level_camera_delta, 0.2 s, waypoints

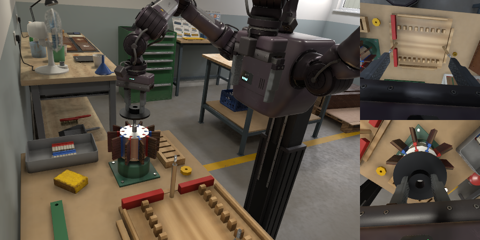R -117 357 819, 0 100 0, -96 0 28, 39. L 183 185 599, 0 100 0, 46 0 -89, 110. Base. Camera 609, 4 43 90, 100 -9 0

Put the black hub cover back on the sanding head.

R499523500500500500490 L500500500500500500500 B500500500
